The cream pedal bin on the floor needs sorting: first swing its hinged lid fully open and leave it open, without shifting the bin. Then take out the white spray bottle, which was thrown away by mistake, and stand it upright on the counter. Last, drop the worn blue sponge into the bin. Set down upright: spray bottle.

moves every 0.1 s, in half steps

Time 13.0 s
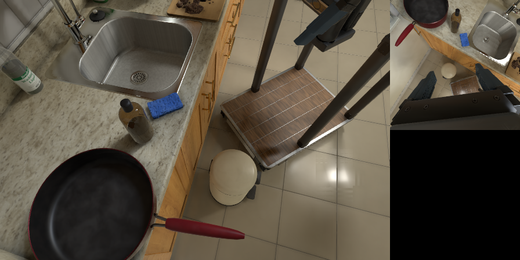C563 R537567339452588499463481591094e645557357

R502496504
R498510486498504505500
R495530456493510514500
R491546434492514521500
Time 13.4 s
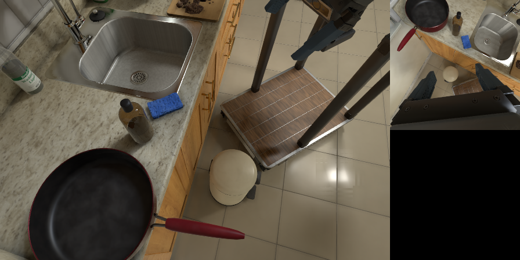C563 R537572332446584499469481593094e645563355

R491554423489516525500
R492562420488514526500
R494568426487514524500
R499576436489512523500
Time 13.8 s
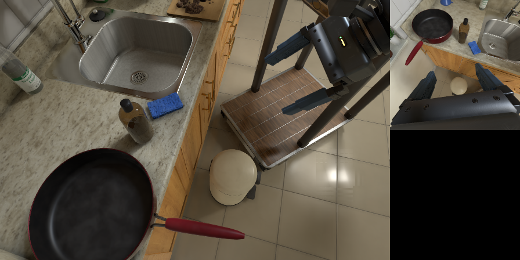C563 R535587315431573500484485597094e645587352

R505586449490510522460
R511592462491508519460
R513596470492506517460
R516598477494506516500
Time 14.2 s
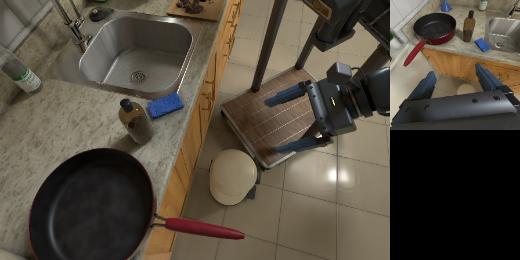C563 R537608306421562500491488599094e644612357

R518600483495506513500
R519600489497504512500
R520600491497504512500
R522600494496504511500
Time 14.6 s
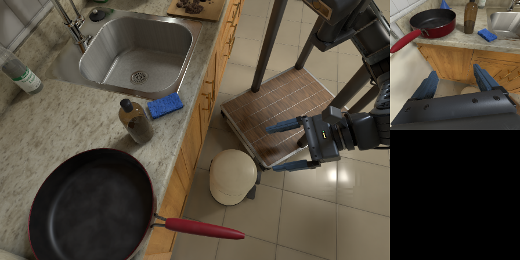C563 R542631303415553502496491599080e642633367

R521602497498502510460
R522600501498502510460
R523600503498504510460
R526600504500504509460
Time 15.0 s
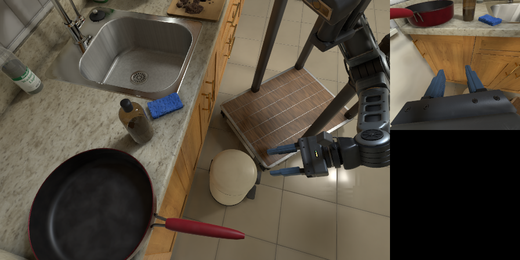C563 R546654302411546503500492600044e638648378

R526600504499504507460
R528602507498506505461
R528602509498506505500
R530600513497508503500
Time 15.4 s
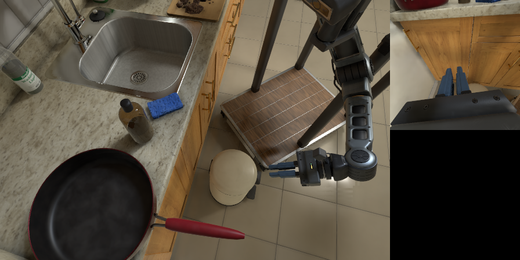C563 R553678304409542507504493600008e633658386

R533598514497510503500
R537598518498510501500
R539598522497512499500
R543598526496514495500
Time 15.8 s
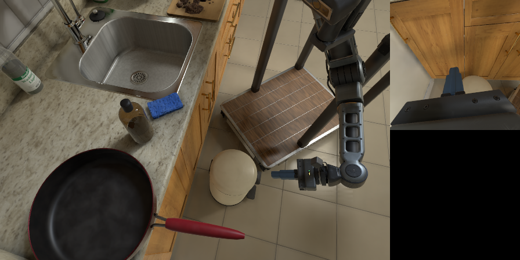C563 R560698307410541513512495599000e629661388

R546594532494516492500
R551590538493520490500
R553588544494522487500
R557586547493522485500
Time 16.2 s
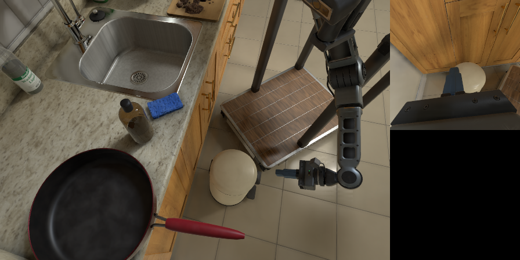C563 R572721316416549525527498596000e628661386

R557586547491524486500
R549572539492522488500
R537554532493516490500
R523530520495510494500
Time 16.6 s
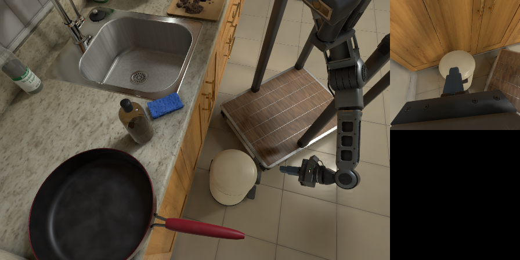C563 R582736324425557533540500591000e628660384

R509510509498504496500
hold
hold
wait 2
R501494502
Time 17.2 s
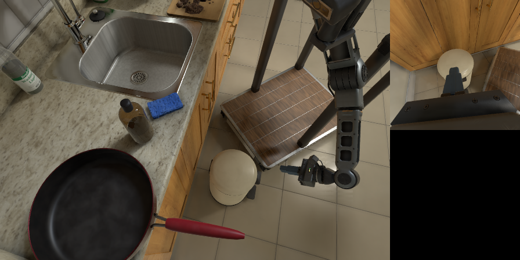C563 R582737324426557534541500591000e628660384

R501492502
hold
hold
hold
R501500502
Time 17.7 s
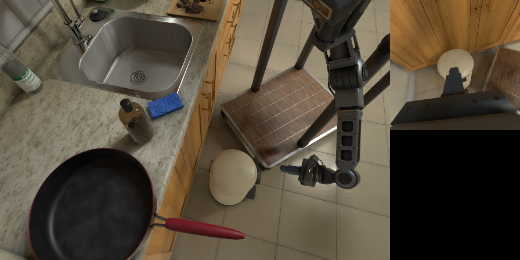C563 R582736324426557534541500591000e628660385

R501508502e501512502
R499518503e501524502
R499530503e501534502
R501538502e499538498
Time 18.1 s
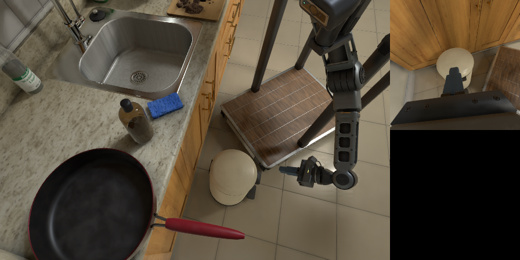C563 R582741324425557534541500591000e628665385

R500548500e496542495
R500548500e496544495
R501542502e500544500
R503540501e501542502
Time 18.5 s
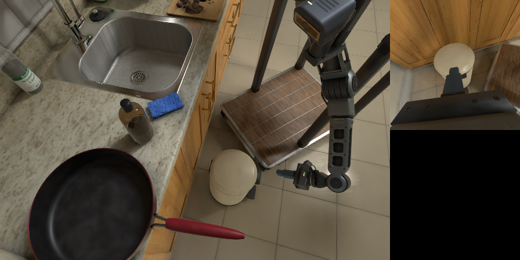C563 R582751324425557534541500591000e627674384

R501540502e500544500
R501538502e501544502
R501538502e501542502
R501540502e500542500
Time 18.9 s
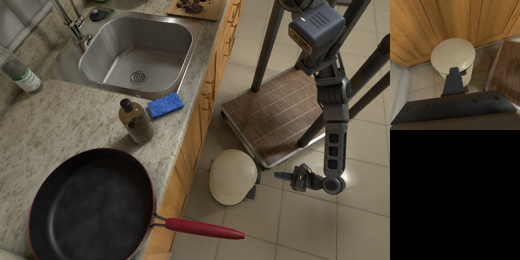C563 R582762324425557534541500591000e627684384

R501538502e500542500
R500538500e500542500
R500536500e501542502
R501538502e501542502
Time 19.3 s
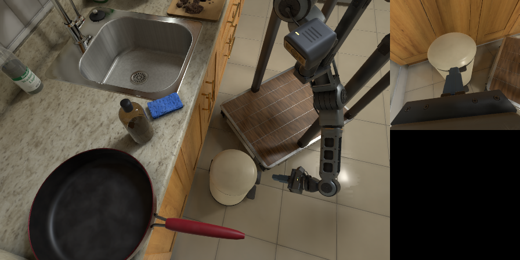C563 R582771324426557534541500591000e627693384

R501538502e501542502
R501538502e501542502
R500538500e501542502
R500536500e502542504
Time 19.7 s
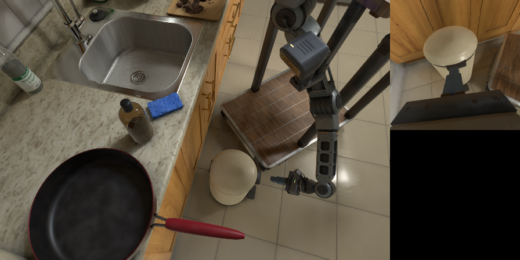C563 R582780324425557534541500591000e627703384

R501528502e505542506
R501518502e505532506
R498508501e503514503
Re500502500
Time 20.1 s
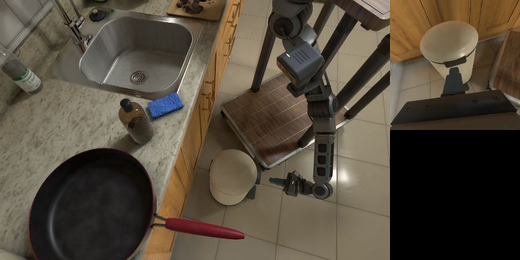C563 R582785324426557534541500591000e628709385

hold
R501498502
hold
hold
R494518507
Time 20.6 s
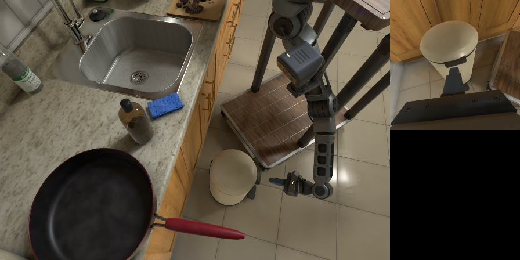C563 R582785324425557534541500591000e628709385

R488546517
R481560522
R480564523
R477552522
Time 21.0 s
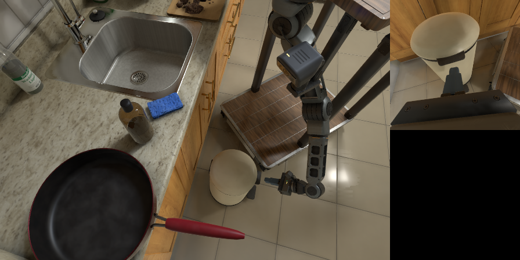C563 R579797328425557534541500591000e622712382

R473534517
R469516514
R467500511
R475482507
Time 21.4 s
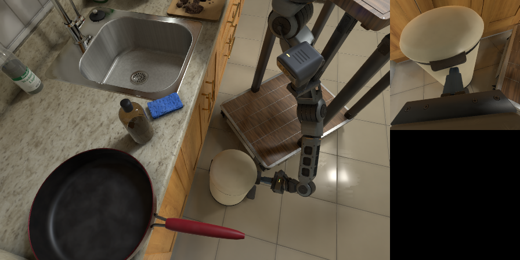C563 R572802331426557534542500591000e618714384

R491466504
R497452503500506500500
R495440504500512500500
R491430504500516500500
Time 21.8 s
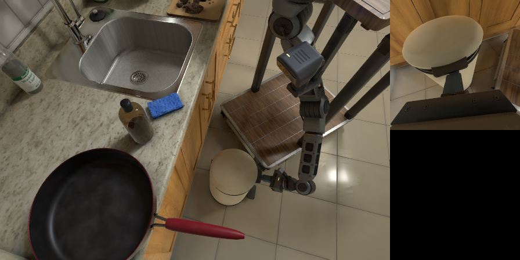C563 R570793332427558537545500589000e623714388

R487424506500518500500
R482418508498520501500
R477412508498522501500
R468410508500524500500
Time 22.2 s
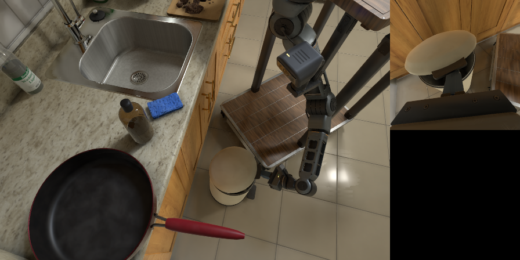C563 R566776333434559547558500581000e629710387

R462412509500524500500e504482474
R455416512501524502500
R449422514501524502500
R444428517500524500500
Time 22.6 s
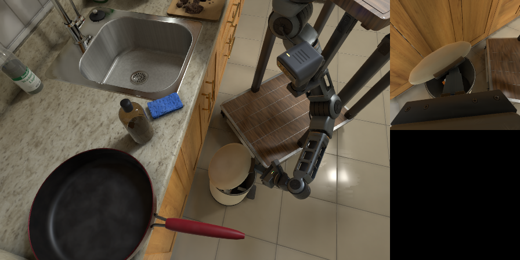C563 R556759336444559559572500569000e629706381

R440430517500522500500
R433436518500522500500e484470446
R430442519500522500500e479464439
R426450521500524500500e465472443
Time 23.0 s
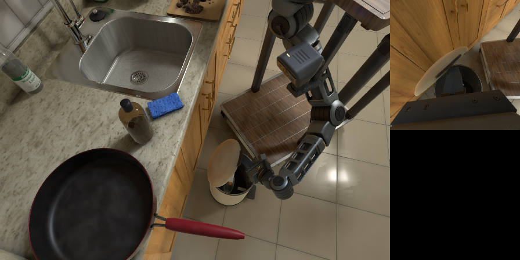C563 R542745339456559567583499555000e625700369

R422456523499524503500
R419464524499522503500
R419470524500522500500
R422478523500520500500
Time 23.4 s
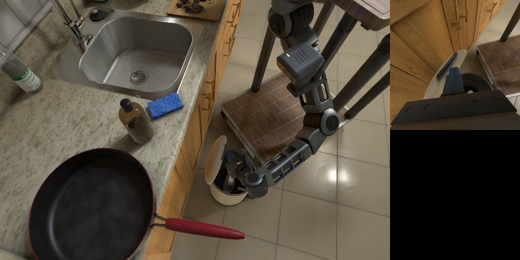C563 R526738343467559573591500542000e613696357

R430484521498518501500e428506478
R444490517498514501500e434514491
R456494514500510500500e447512496
R466496511500508500500e458508495
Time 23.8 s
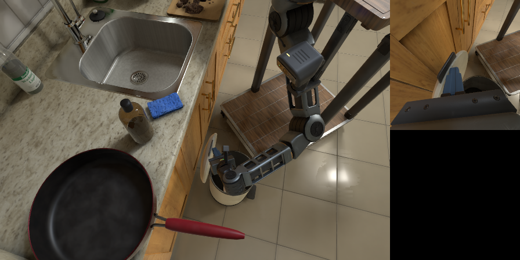C563 R511735347477559577596500529000e599697353

R471498509500508500500
R481496507
hold
R501496502498500501500
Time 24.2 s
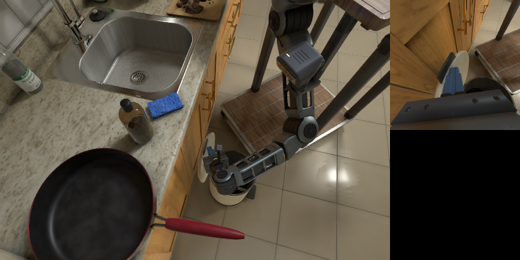C563 R506735348480559578597500525000e594697352

R501498502
hold
R522498494
R553498486500500500540
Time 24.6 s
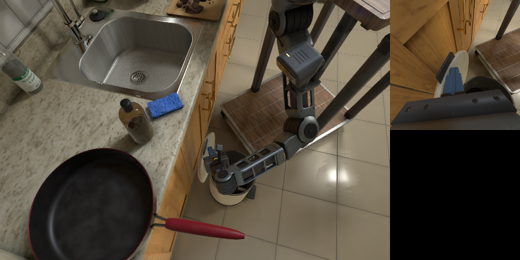C563 R508735348480560578597500525000e595697352

R575510481496506500540
R586528480490512498540
R575554485486518498540
R556574492481524498540
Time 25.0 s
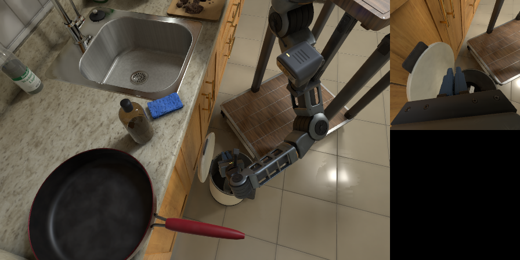C563 R525743344487565575599501517012e604697355

R541588499479526497540e503496497
R533594500477528497540
R527596501478528499532
R522596501477528502500e491504500
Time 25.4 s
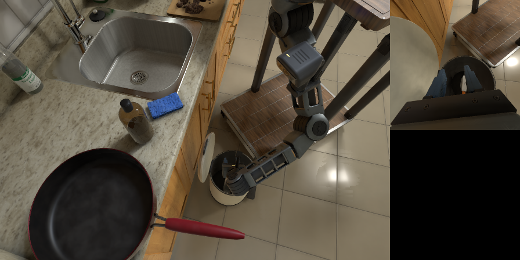C563 R533764343502576565600500496048e604697355

R521594502478528504500
R520590500479526503500
R516576501481520502500
R513554500486516502500
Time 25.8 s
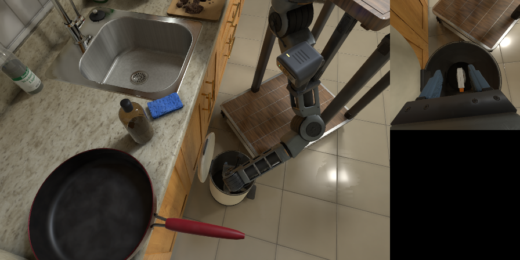C563 R537784343512585552597500477062e602699356

R507530501492510502500
hold
hold
R502526499
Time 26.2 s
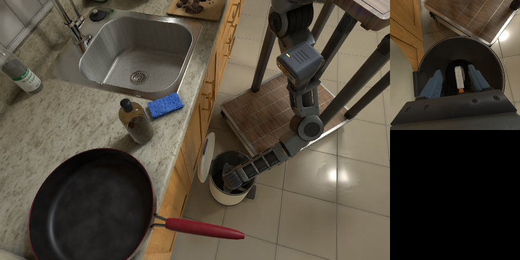C563 R538788343514587548596500473062e601700356

R502558499500502500500
R503570501e461526516
R503568501
R503560501498500501500
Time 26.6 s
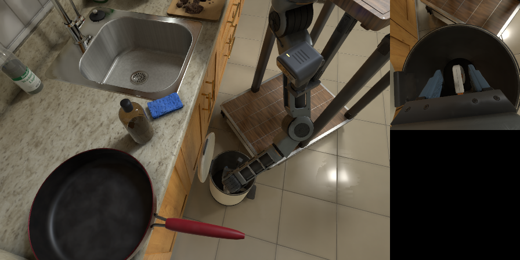C563 R539802343514586548596500472062e593705359

R501552502
R501548502
R501546502
R500542500
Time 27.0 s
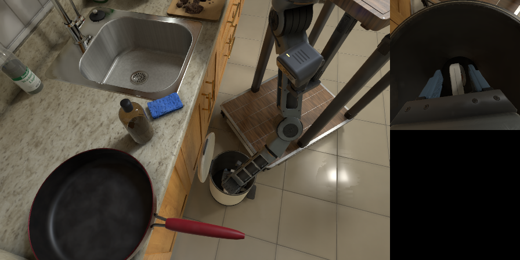C563 R539814343514586548596500472062e585708361

R501538502
R501522502
hold
hold
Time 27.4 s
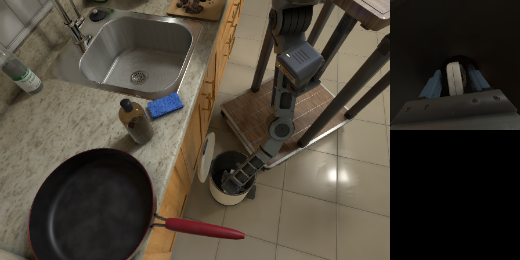C563 R539820343514587548596500472062e579709362

R502496499500500500460
R500496500500500500460
R500496500500500500460
hold
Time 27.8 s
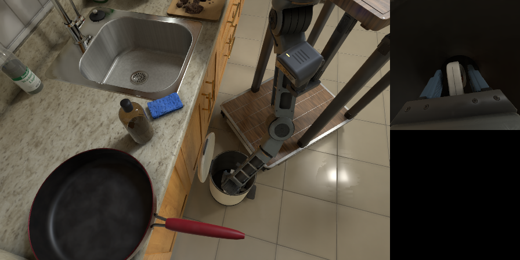C563 R539820343514587548596500472055e579709362

R501496502500500500460
R501496502500500500460
R500496500500500500460
hold
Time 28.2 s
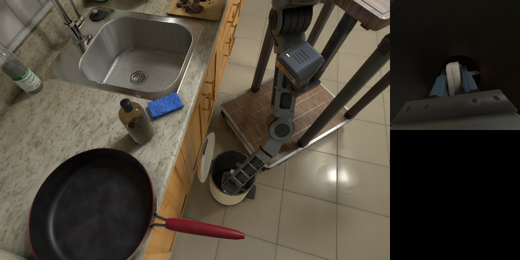C563 R539820343514586548596500472032e579709362

hold
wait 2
R500490500e502496504
R501482502e502488504
R500472500e500476500
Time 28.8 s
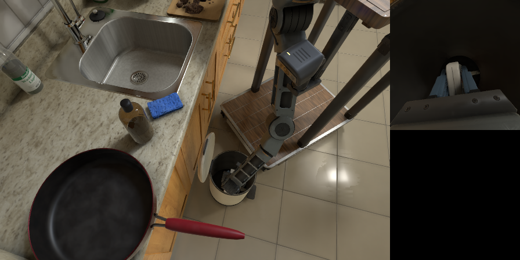C563 R539818343514586548596500472032e579708362

R500466500e499470498
R499454498e505462497
R499448498e507458497
R499444498e512456497
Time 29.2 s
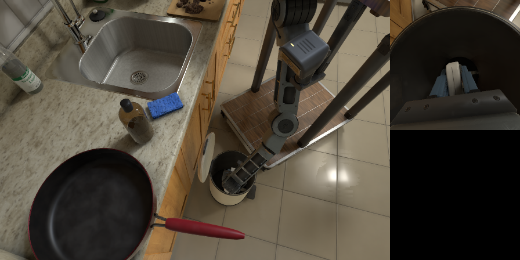C563 R539810343514587548596500472032e580700362

R500444500e514458496
R500450500e507460497
R500456500e502462499
R500456500e500462500
